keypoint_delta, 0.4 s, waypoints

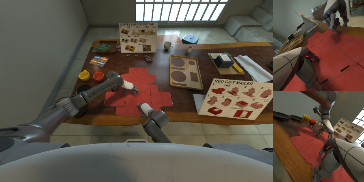R 27 718 263, -23 97 5, -39 -14 91, 26, tips 15 21 122, 17 80 123, 7 47 80, -11 44 71. L -58 739 443, 0 100 0, -100 0 0, 102, tips 9 10 133, 24 -107 136, 7 -110 135, -11 -113 131. Base. Head 0 57. Camera 757, 0 84 54, 100 0 0

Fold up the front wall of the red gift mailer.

R500501500497498504500499496t500500500i499500500m499500500r500499500 L485515500496500499504500501t500500500i501493498m499495501 B500501500 E501500
